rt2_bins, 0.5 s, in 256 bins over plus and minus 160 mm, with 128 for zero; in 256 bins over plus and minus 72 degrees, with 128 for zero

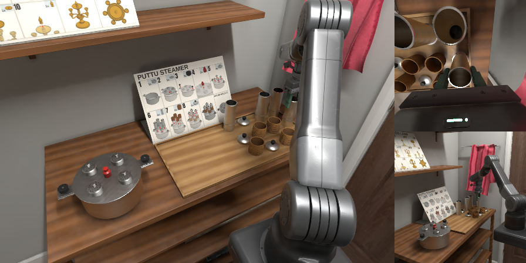R 580 -381 125, 0 1 -100, 12 -99 -1, 49. Base. Camera -124 322 703, 73 -27 -63, -35 -94 -1

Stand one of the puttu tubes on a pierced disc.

0 128 129 147 128 128 128 172 128 128 128
